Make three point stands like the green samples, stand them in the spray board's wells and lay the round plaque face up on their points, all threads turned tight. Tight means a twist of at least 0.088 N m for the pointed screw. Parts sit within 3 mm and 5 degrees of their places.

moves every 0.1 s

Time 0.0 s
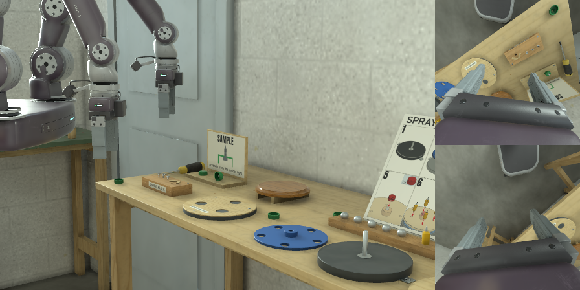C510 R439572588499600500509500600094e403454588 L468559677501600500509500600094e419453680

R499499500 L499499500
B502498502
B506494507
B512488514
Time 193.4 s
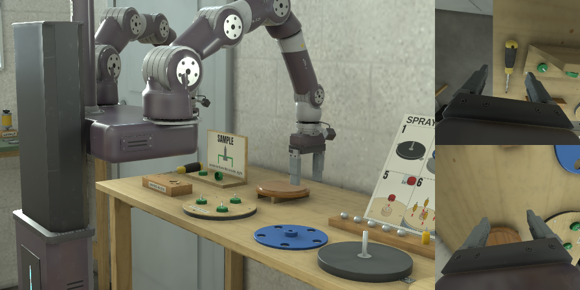C510 R564601644499600499425499434080e533485616 L479591761501600501548501412080e454496710

R513516544501490499500 L501445497503542499500
R510514535501492500500 L509451488504552499500
R508510524502494500500 L519464475502556501500
R505506513502496499500 L528478463499558502500
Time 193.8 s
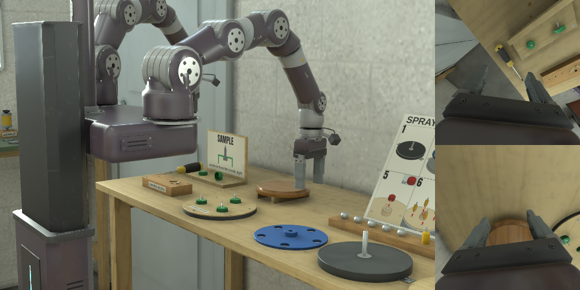C510 R568607657499600500433499426080e534498623 L484574754502600505475505403080e453481701

R502502505 L535490454497558503500
L540497448497559503500
L541500447498559502500
R500499499500500500500 L541499447498559501500
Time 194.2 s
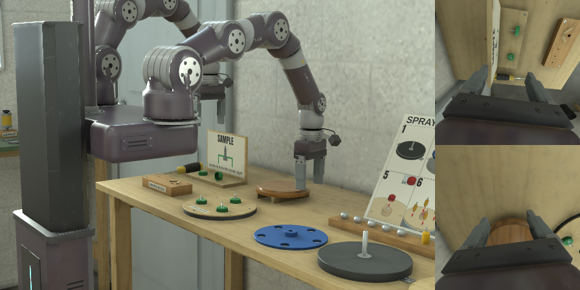C510 R569607658500600500433500425080e534499624 L500572734500600501411500455080e461477692

L541499447498559500500
L541500448499558499500
L541500448499559499500
L540500448499558500500
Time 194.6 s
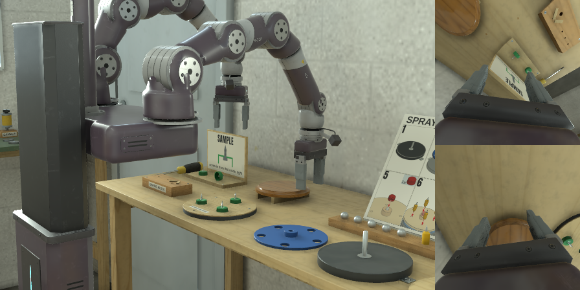C510 R569607658500600500433500425080e534499624 L518572712500600501407500538080e469476681

L541500448499558500500
L539504451499559499500
L534510456499558499500
R499499499 L525523466499558499500
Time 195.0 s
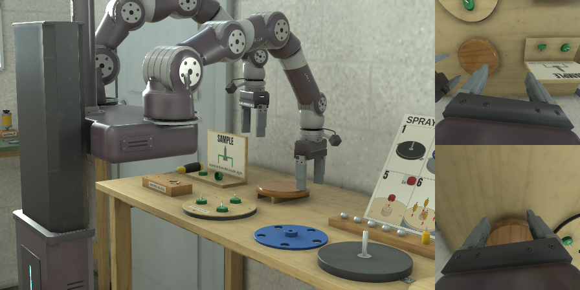C510 R569607658500600500433500425080e534499624 L533575693500600501467499594080e479479671

L515540479499559499500
L507552490499558499500
L501557496499554499500
L499551498499546499500
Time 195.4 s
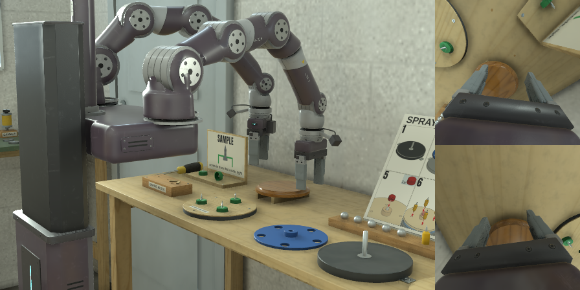C510 R569607658500600500433500425080e534499624 L536597689499600500545501589080e486492671

L498537499500534499500
L499521499501520499500
L499509499500508499500
hold
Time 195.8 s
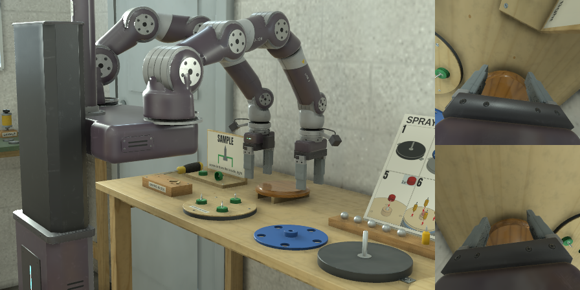C510 R569607658500600500433500425080e534499624 L536605689500600500566500575080e489500672

L499500500500500500500
hold
hold
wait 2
R498498500 L498499500
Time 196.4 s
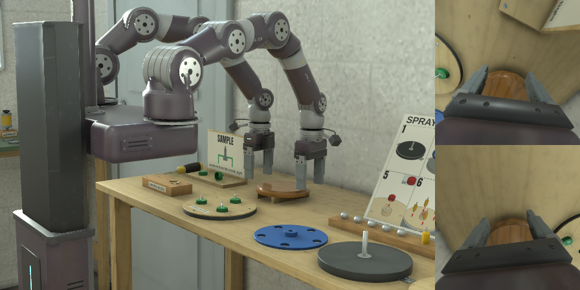C510 R569607658500600500433500425080e534499624 L536605689500600500566500575080e489500672

hold
R499499500
hold
hold
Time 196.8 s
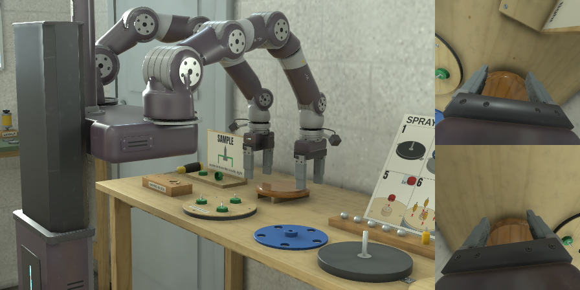C510 R569607658500600500433500425080e534499624 L536605689500600500566500575080e489500672

R499506502 L500506500
R498513505 L500514500
R498520505 L501520500
R497521504 L501521499
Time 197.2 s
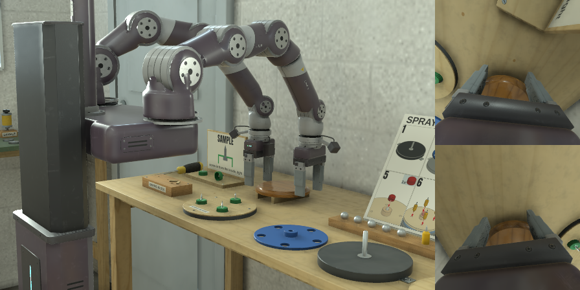C510 R568614660500600500433499426080e534504626 L537612689499600500566501575080e490505672

R495514503 L502514497
R494505503 L503505495
R495500503 L503500495
R495499502 L502500496
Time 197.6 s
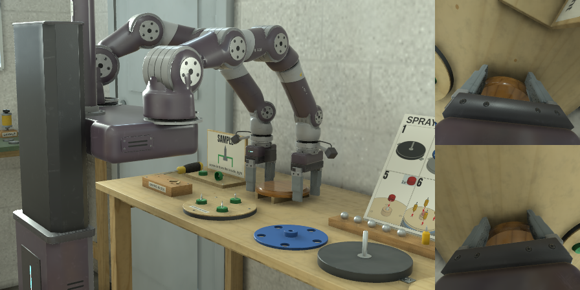C510 R567616661500600500433500425081e534507627 L538614688499600500566500575081e492508672

R496499503 L503499496
hold
hold
R496497503 L503497497
R495494503 L503494496
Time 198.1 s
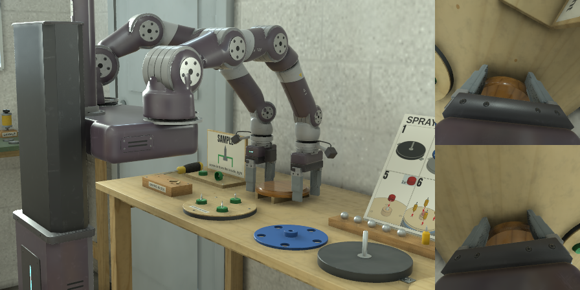C510 R567616661501600499434500425081e534507627 L538614688499600500566501575081e492508672

R494488501 L501488495
R491482499 L498482493
R485479495 L492479489
R478480490 L486479484
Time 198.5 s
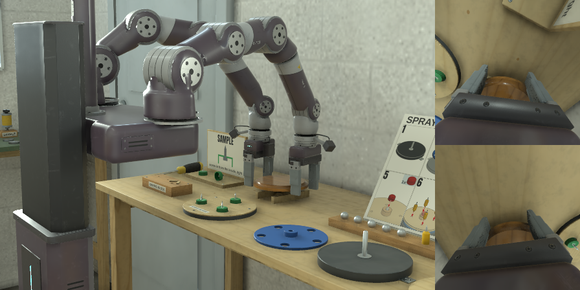C510 R565611659501600499434500425081e532500626 L535609686499600500566500575081e490502670

R470484484 L478482479
R464489480 L472487474
R458494476 L466492470
R455497474 L464496468
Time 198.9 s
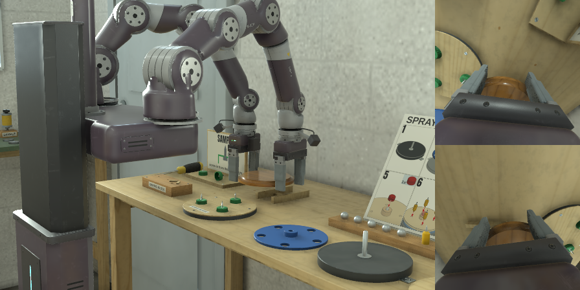C510 R552606650501600500434500425081e527488624 L522605677499600500566500575082e484491665

R454498473 L462497467
R454499473 L463497467
R455499474 L464497468
R457500475 L466498469
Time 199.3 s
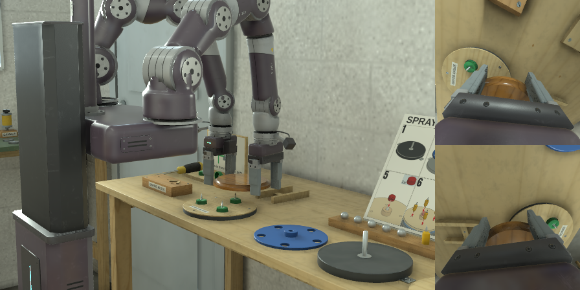C510 R536606639501600500434501425082e521481622 L507605666499600500566501575082e478484659

R462501478 L471499473500501498500
R469501482 L477500477
R478501489 L486500483
R485501494 L494500489
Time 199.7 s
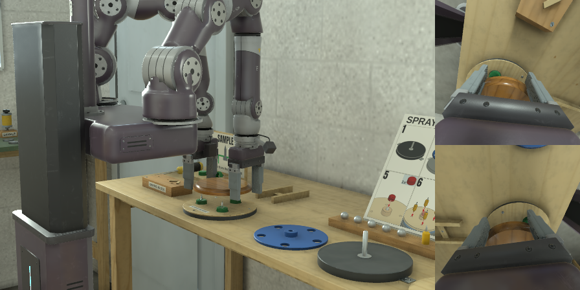C510 R522607629500600500434500425082e517480622 L492606656499600500566501575082e474482654

R492501499 L500500493
R495500501
hold
hold
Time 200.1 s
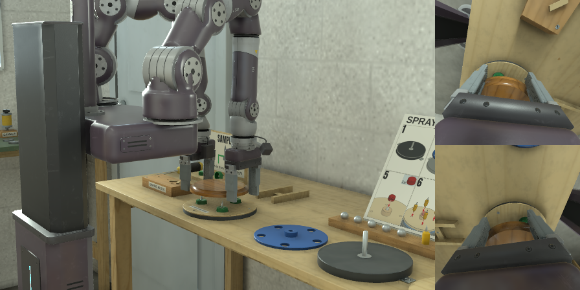C510 R521608628500600500433500425082e517480623 L491606655498600500566501575082e474482653

R498500501 L506499495
R498503500 L506502494
R498505500 L506504494
R498505501 L506505495
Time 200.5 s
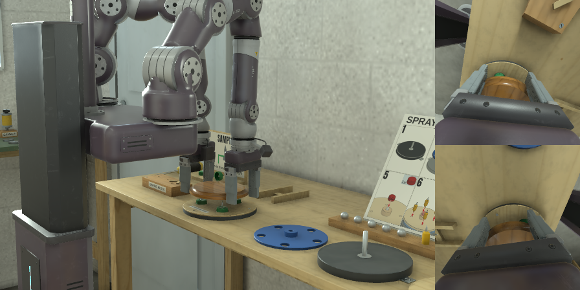C510 R520609627500600500433500425082e518482624 L491608654498600500566501575082e475483652

R497504502 L506504496
R497503503 L505502497
L506500497
R498500503
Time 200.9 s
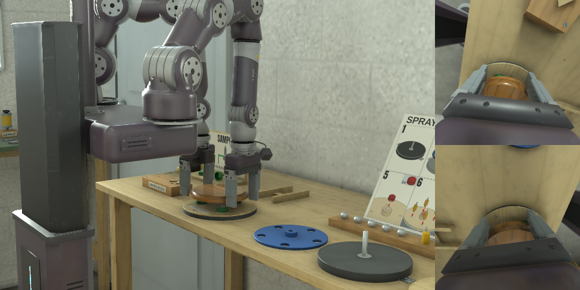C510 R520611627501600499434500425082e518483624 L491609654498600500566501575082e476485652

L506499497
hold
hold
R499500501 L504498499
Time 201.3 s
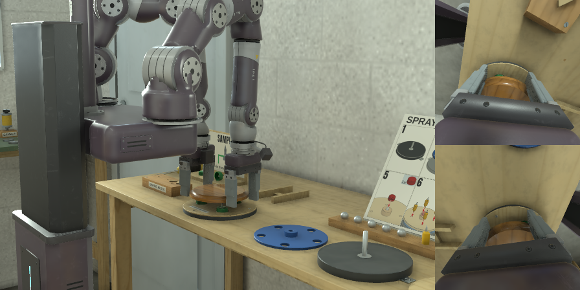C510 R520611627500600499434500425082e518484624 L491610654499600500566501575082e476485652

R501500500 L502497500
R504494496 L498493503
R508487492 L492486506
R514476486 L485476511
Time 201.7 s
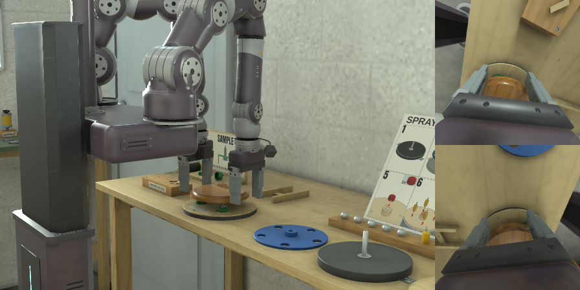C510 R523608624500600500433500425080e519481621 L489605656500600500567500575080e473482654

R519469481 L480469517
R525465476e503470460 L473465523
R530464472 L468464527
R527469475 L471470524
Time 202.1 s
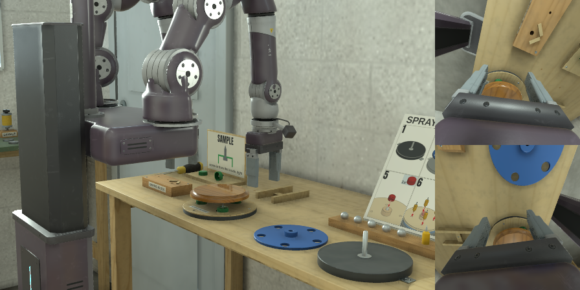C510 R534593615500600501433500425080e521469606 L478591666501600500567499575080e459470659

R521476480 L478477518e479480508
R512487488e501491487 L487487510e493488505
Re499498495 Le501495502
L498500501
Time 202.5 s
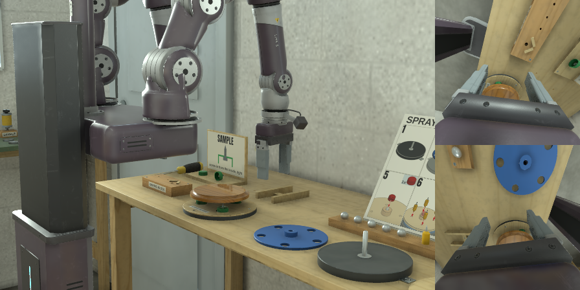C510 R539589611500600500433500426080e521465599 L474587670501600500567500575080e454464661

hold
hold
hold
hold
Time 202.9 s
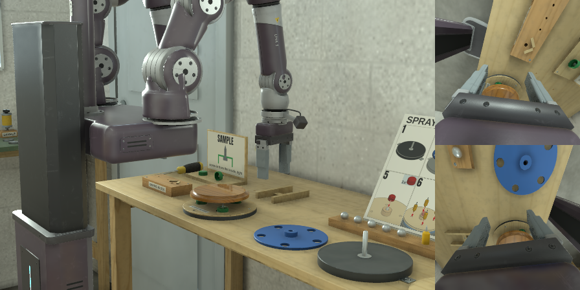C510 R539589611500600500433500425080e521465599 L474587670500600500567500575080e454464661

hold
hold
hold
hold
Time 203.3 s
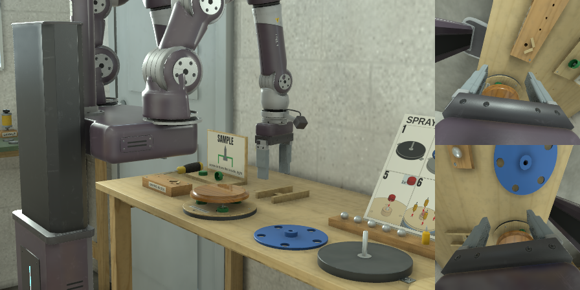C510 R539589611500600500433500425080e521465599 L474587670500600500567500575080e454464661

hold
hold
hold
hold
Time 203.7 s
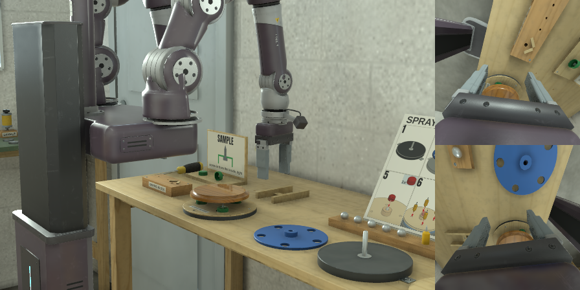C510 R539589611500600500433500425080e521465599 L474587670500600500567500575080e454464661

done
